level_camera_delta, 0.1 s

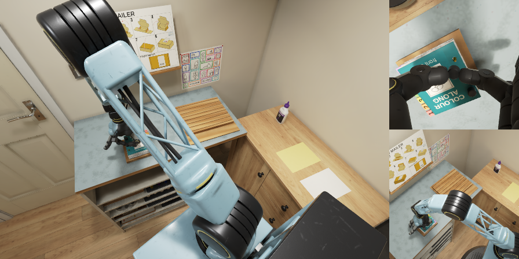R -346 800 588, -4 100 -7, -99 -3 12, 12, tips 0 -19 157, 30 103 174, 0 16 159, -30 95 176. Camera 906, 0 76 65, 100 0 0

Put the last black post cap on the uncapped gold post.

R497512500500493501488t500504498i500505496m500493497r500500500
